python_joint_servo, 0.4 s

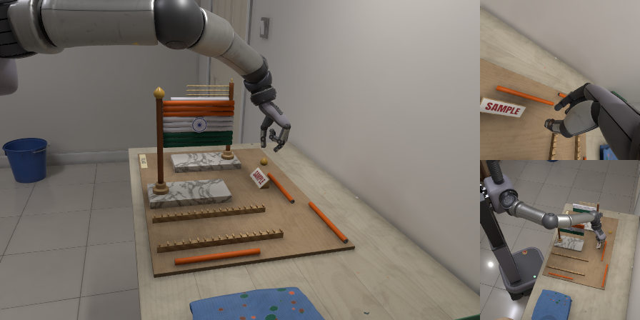R joints 105 61 51 73 77 69 -93, 520 -449 940, -12 17 -98, 30 -93 -20, 10, tips 12 23 105, 13 56 105, 5 37 62, -9 34 55. Torso joints 838. Base. Camera -284 -854 1257, 79 49 -37, 54 -84 6
arm.servo_j([1.834, 1.066, 0.897, 1.271, 1.352, 1.196, -1.623])
arm.gripper.move(0.010)
arm.move_thumb(0.012, 0.023, 0.105)
arm.move_index(0.013, 0.056, 0.105)
arm.move_middle(0.005, 0.037, 0.062)
arm.move_ring(-0.009, 0.034, 0.055)
torso.move(0.838)
base.move(0.000, 0.000, 0.000)

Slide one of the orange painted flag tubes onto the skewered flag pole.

arm.servo_j([1.711, 1.184, 0.861, 1.061, 1.365, 0.798, -2.152])
arm.gripper.move(0.011)
arm.move_thumb(0.012, 0.022, 0.105)
arm.move_index(0.012, 0.056, 0.105)
